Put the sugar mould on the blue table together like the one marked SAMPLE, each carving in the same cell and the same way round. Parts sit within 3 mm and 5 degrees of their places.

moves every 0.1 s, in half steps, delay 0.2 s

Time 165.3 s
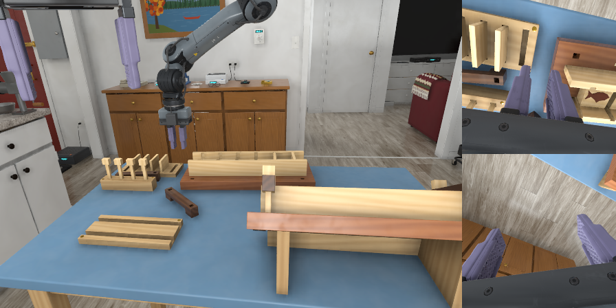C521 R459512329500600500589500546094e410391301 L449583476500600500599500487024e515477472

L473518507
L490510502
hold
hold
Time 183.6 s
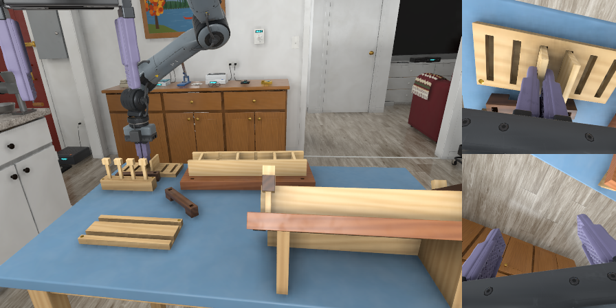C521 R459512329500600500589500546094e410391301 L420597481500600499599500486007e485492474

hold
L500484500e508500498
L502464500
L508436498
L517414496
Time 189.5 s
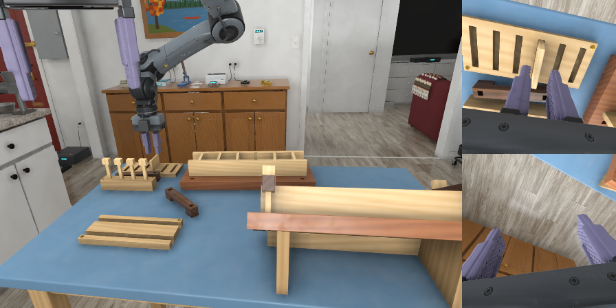C521 R459512329500600500589500546094e410391301 L428588480501600499599499486024e496488474

hold
L502500500500500500500
L500502500
L502516500
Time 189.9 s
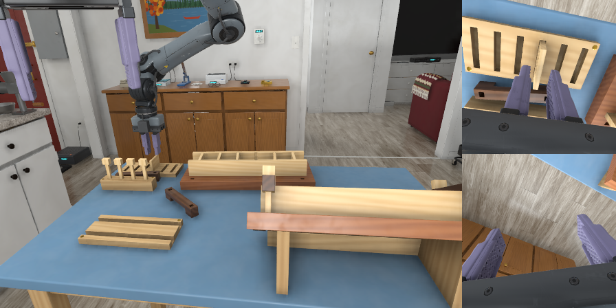C521 R459512329500600500589500546094e410391301 L428589480500600500599500485024e496489474

L501530498498500500500
L501536498
L500534500500500500476
L500522500
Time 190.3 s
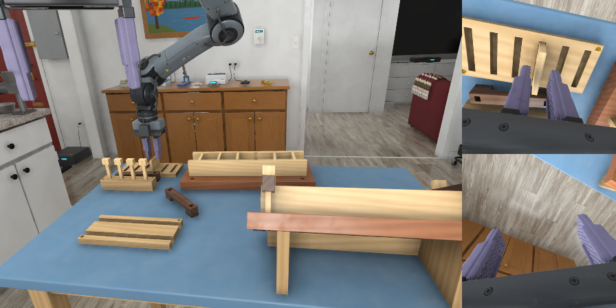C521 R459512329500600500589500546094e410391301 L428593480500600499599500485024e495490473

L500508498
hold
hold
hold
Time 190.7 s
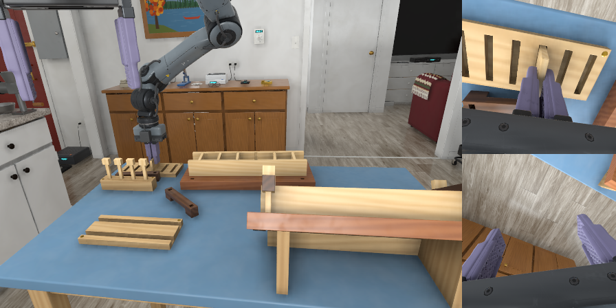C521 R459512329500600500589500546094e410391301 L428597479500600499599500485007e494491472

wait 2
L500482502
L504460499
L521436495
L546422486
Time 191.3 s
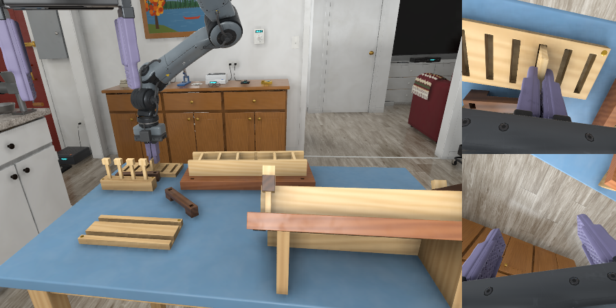C521 R459512329500600500589500546094e410391301 L428595479500600499599500485007e494490473

L579430480500498500500e584454491
L605446473
L617454466500498500500
L618456468502498500500
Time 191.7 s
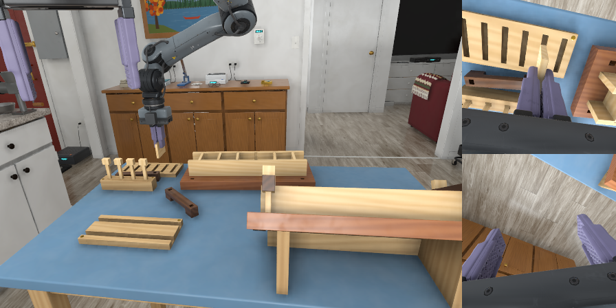C521 R459512329500600500589500546094e410391301 L438580477500600500599500486007e507482473

L619472465
L621488465500496500500
L623494466500496500500
L623496466502498500500
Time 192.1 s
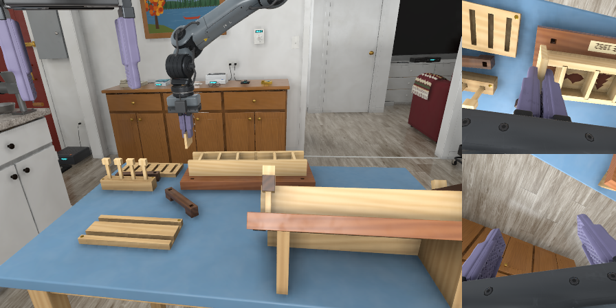C521 R459512329500600500589500546094e410391301 L464572470500600501599500487007e530465467

L623498466502498500500
L623500466502498500500
L620502467502498500500
L608506470502498501500
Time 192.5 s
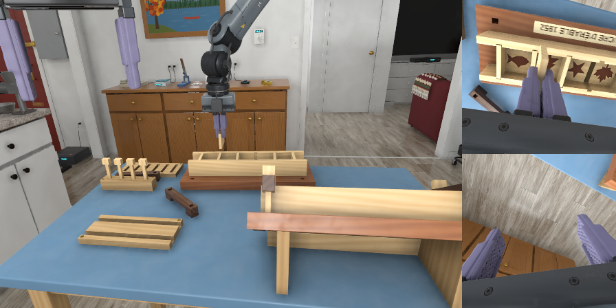C521 R459512329500600500589500546094e410391301 L492571463501600502599500489007e543445458

L569520480
L531530492500498500500
L505522497
L502506500
